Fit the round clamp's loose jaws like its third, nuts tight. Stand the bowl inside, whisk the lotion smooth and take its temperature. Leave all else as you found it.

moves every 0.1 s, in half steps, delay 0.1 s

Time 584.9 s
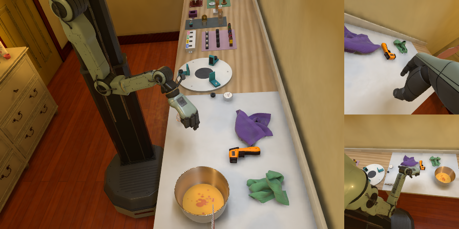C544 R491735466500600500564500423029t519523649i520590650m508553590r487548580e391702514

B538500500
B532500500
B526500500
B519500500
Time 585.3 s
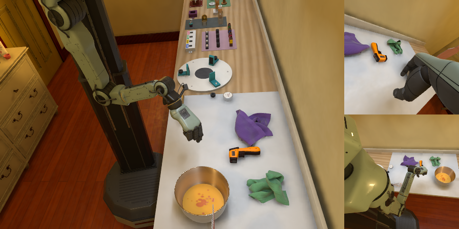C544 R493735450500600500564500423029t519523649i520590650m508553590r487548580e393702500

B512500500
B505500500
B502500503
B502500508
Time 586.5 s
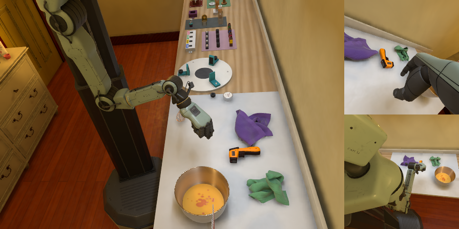C544 R506735459500600500576500435029t519523649i520590650m508553590r487548580e400702491

B517501554
B517501558
B518501561
R501500503 B519501563
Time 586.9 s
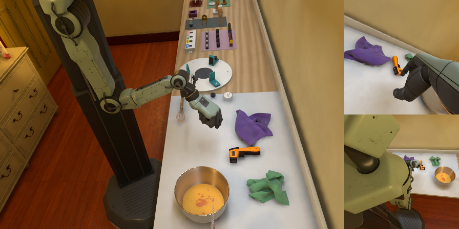C544 R516735474500600500586500449029t519523649i520590650m508553590r487548580e406702487

B520501565
B521501567
B521502569
B521502569
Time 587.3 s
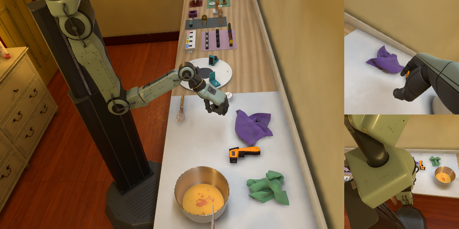C544 R525735493500600500594500467029t519523649i520590650m508553590r487548580e415702484

B520502567
B520502566
B520502566
B520502564
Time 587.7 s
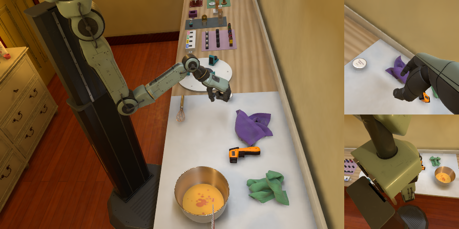C544 R529735515500600500599500488029t519523649i520590650m508553590r487548580e424702483

B519501561
B518501558
B517501556
B516501553
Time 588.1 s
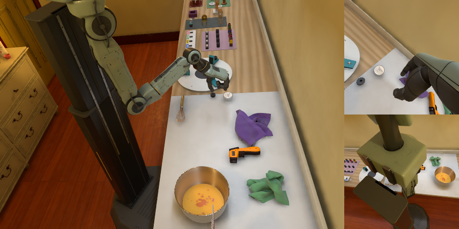C544 R530735535500600500600500506029t519523649i520590650m508553590r487548580e432702483

B514501549
B513501545
B512501540
B510501534
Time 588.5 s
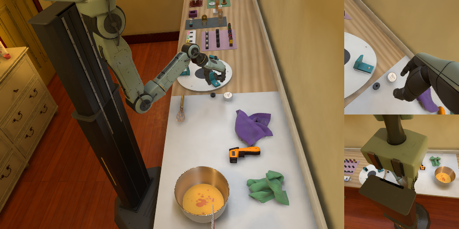C544 R527735550500600500598500521029t519523649i520590650m508553590r487548580e437702484

R501500498 B508501528
B507501523
B506501518
R501498498 B503501512
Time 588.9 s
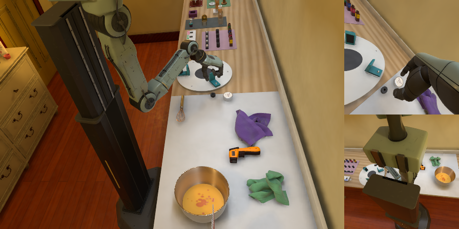C544 R525735558500600500596500529029t519523649i520590650m508553590r487548580e440702485

B501501506
R498500499
hold
hold
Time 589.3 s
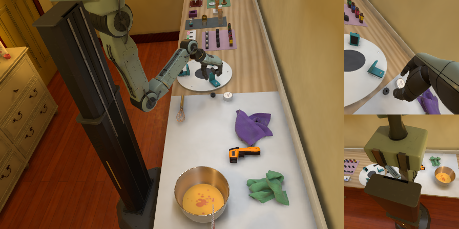C544 R524735559500600500595500530029t519523649i520590650m508553590r487548580e441702485

hold
R504516491500498500500 B500500500
R506534481
R504548480500498500500
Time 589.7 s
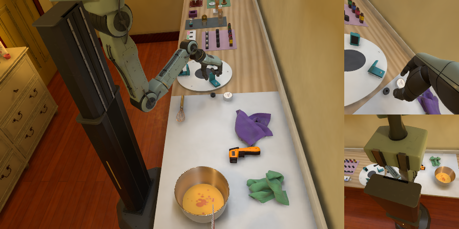C544 R525737558500600500595500531029t519523649i520590650m508553590r487548580e439702484

R504554486
R501550492
R501540498
R500522500
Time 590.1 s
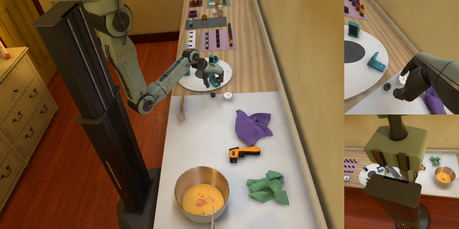C544 R526749555500600500595500532029t519522649i520590650m508553590r487548580e437702482

hold
hold
hold
hold
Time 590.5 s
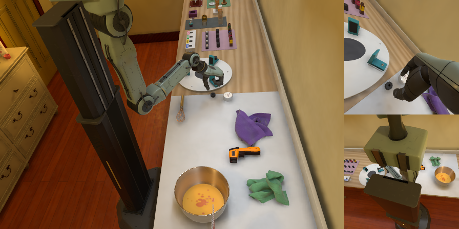C544 R525750555500600500595500532029t519522649i520590650m508553590r487548580e437702482

hold
hold
R499522506
R498544510
R497556512
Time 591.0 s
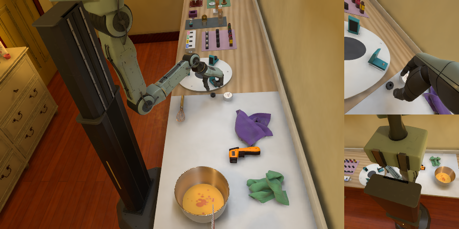C544 R525756557500600500595500532029t519522649i520590650m508553590r487548580e437702482

R497560512t500503500i500497500
R498556505
R499544502t501510498i501490498m500500498r500500499
R500522500t500502500i500497500m499500500r500500501
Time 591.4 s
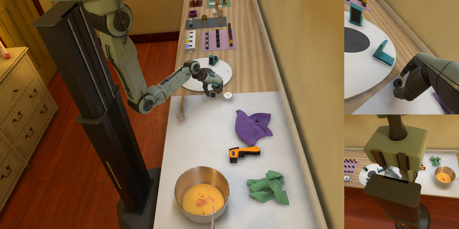C544 R525767558500600500595500532023t520527649i520585650m508553589r487548579e438702483

Rt500504499i500496499m499500500r499500500
R499500497t500510498i501490498m500500498r500500497
Rt499499500i499501500m500500501r500501500
R500500500r500500501
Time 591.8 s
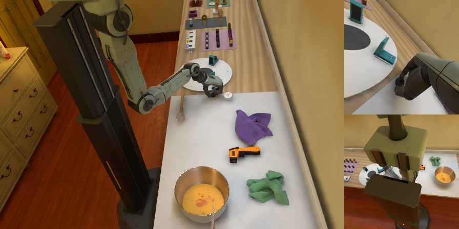C544 R525767558500600500595500532014t520533647i521579649m508552588r487549578e438702482

Rt500494501i499507501m500500502
Rt500499501i500501501
Rt500504500i500496500
Rt500506500
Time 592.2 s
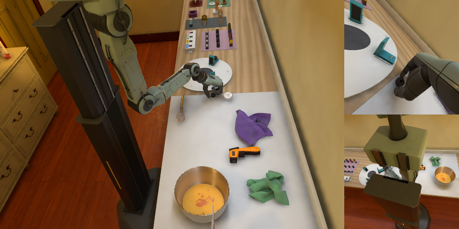C544 R525767558500600500595500532020t519529649i520584650m508552590r486548580e438702482

Rt500506500i500494500
Rt500504500i500495500
Rt500504500i501495500
Rt500502499i500497499
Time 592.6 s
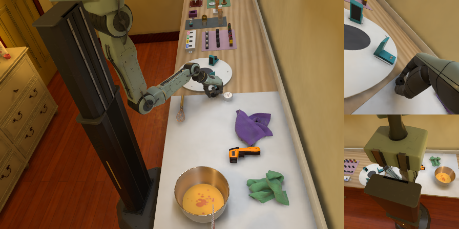C544 R525767558500600500595500532013t519534649i520579651m508552590r486548580e438702482

Rt501506498i501494498m500500497r500500498
Rt501510497i501490497m500499496r500500496
hold
Rm500500496r500500496
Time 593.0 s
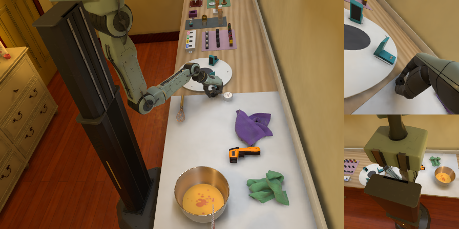C544 R525767558500600500595500532011t519535648i520578650m508552586r486548576e438702482

Rm500500496r500500497
Rm500500496r500500497
Rm500500496r500501497
R500480500
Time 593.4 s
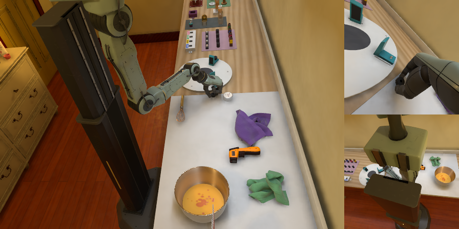C544 R525767558500600500595500532011t520535648i520578650m508552581r486549572e438702482

R501454503500498500500m500500496r500501497
R509442526500490500500
R521444557500476500500m500501497r500501497
R530448581500464500500
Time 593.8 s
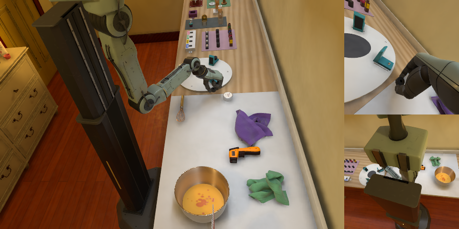C544 R527756564500600500591500540011t519535648i520578650m508552577r486550569e441702486

R530456592500460500500
R521484572500468500500m500501499r500501499
R510518537502482501500
R502526512502492501500
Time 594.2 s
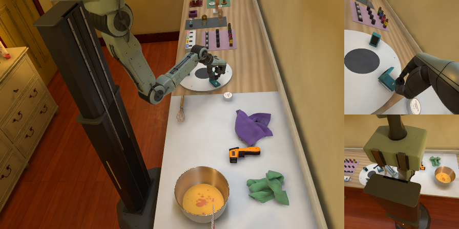C544 R531753579500600499580500560012t519535648i520578650m508554576r486551567e450700495

hold
hold
hold
hold
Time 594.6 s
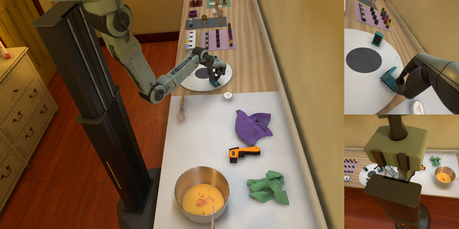C544 R531755579500600500579500561012t519535648i520578650m508554576r486551567e450700495

hold
R500500500
hold
hold
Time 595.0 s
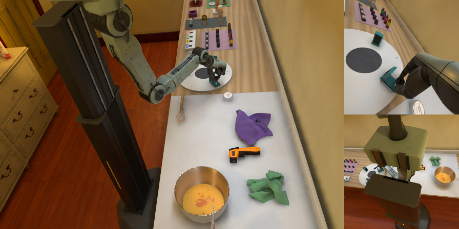C544 R531755579500600500579500561012t519535648i520578650m508554576r486551567e450700495

R500508500
R499516497
R499516497
R499512497
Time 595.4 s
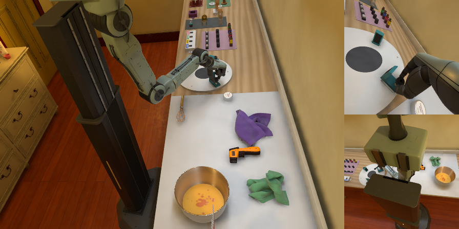C544 R531757579500600500579500561012t519535648i520578650m508554576r486551567e450700495

R500510500
R500510500
R500510500
R500508500
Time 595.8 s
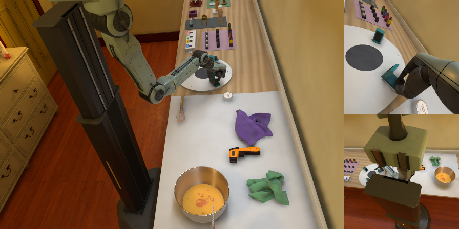C544 R531759579500600500579500561012t519535648i520578650m508554576r486551567e450700495

R500506500
hold
hold
Rt501505499i501495499m500500501r500500501
Rt500496500i500504500m500500503r500499502
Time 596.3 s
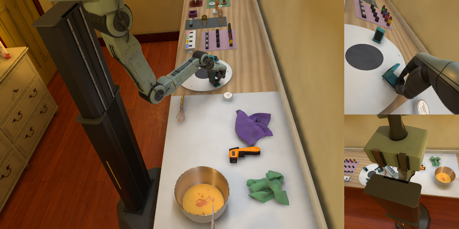C544 R531760579500600500579500561012t520535648i520578650m508554576r486551567e450700495

Rt498495500i502505500m500500504r500499503
Rt492497500i508502500r500499503
Rt485503500i514497500m500500503r500500503
R500500500t483508500i516492500r500500502
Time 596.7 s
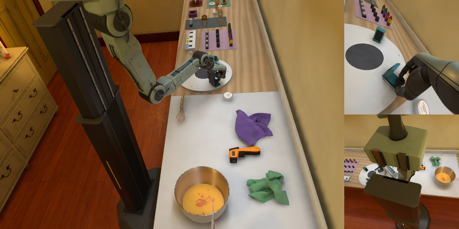C544 R531760579500600500579500561017t511531648i529581650m508554580r486550571e450700495

Rt488510500i510491500r500500502
Rt498510500i503491499m500500501
Rt506511499i495489498m500500501
Rt510511499i494489497m500500502r500500501
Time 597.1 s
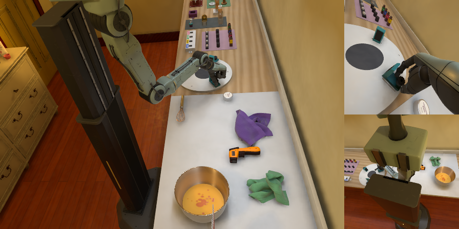C544 R531760579500600500579500561000t502543648i537570650m508554582r486550573e450700495

Rt510506500i495492498
Rt510505500i495493498
Rt511505499i494493497
Rt511506498i493493496
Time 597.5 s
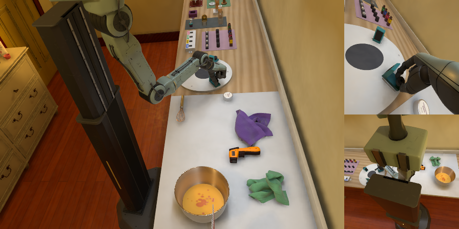C544 R531760579500600500579500561003t505541649i535572650m508554583r486550574e450700495

Rt512506498i492493497
Rt513507498i492493497r500500501
Rt513508497i493492497
Rt511510497i494490497
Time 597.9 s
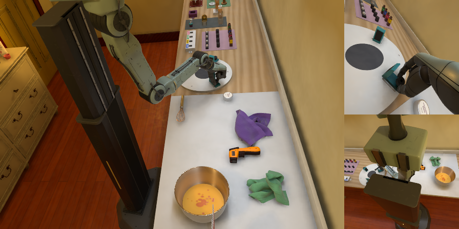C544 R531760579500600500579500561010t514536649i526577650m508554583r486550574e450700495

Rt509511497
Rt503499500i497501500
Rt501496499i499504499m500500501
Rt500495499i500504499
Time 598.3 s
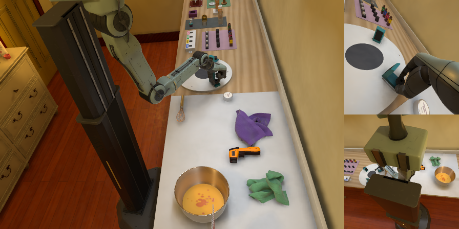C544 R531760579500600500579500561015t519533648i521580650m508554584r486550575e450700495

Rt495497500i505502500
Rt488502500i512498500
Rt484507500i516494500
Rt486509500i514491500
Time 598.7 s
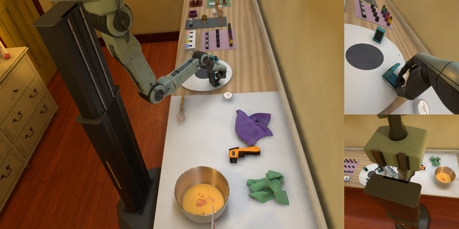C544 R531760579500600500579500561014t507533648i533579650m508554584r486550575e450700495

Rt494509500i506491500
Rt503511500i498490499
Rt509512499i493489497
Rt510507500
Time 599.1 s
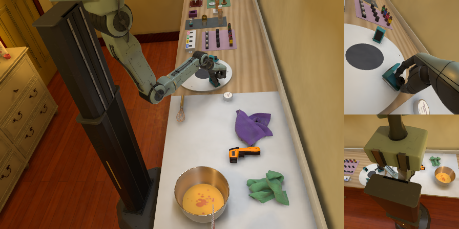C544 R531760579500600500579500561000t503543648i537570650m508554584r486550575e450700495

hold
Rt510505499i495493497
Rt511506498i494494497
Rt512506498i492494497
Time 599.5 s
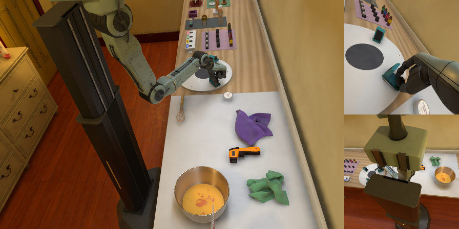C544 R531760579500600500579500561004t506540648i534573650m508554584r486550575e450700495

Rt512507498i492493497
Rt512508497i492492496
Rt512509497i494491497
Rt510511497i495490497
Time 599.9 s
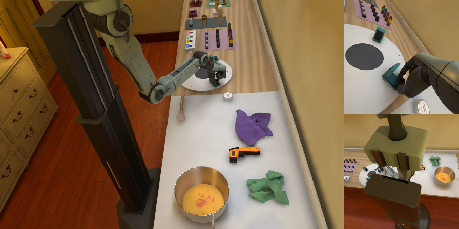C544 R531761579500600500579500561011t515536648i524577650m508554584r486550575e450700495

Rt504499500i496500500
Rt502497500i498503500
Rt501495500i500504500
Rt498497499i503503499
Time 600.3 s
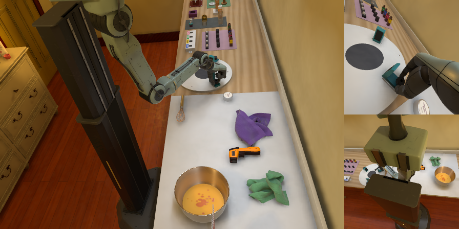C544 R531760579500600500579500561016t519532649i520581650m508554584r486550575e450700495

Rt490500500i509500500
Rt485505500i515495500
Rt484509500i516492500
Rt490509499i509491499
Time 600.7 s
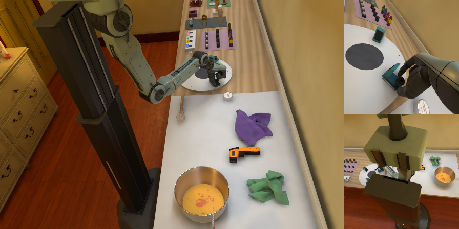C544 R531760579500600500579500561012t504535649i536577650m508554584r486550575e450700495

Rt499510499i500491499
Rt507511499i495489498
Rt510511499i494489497
Rt510506500i495492498
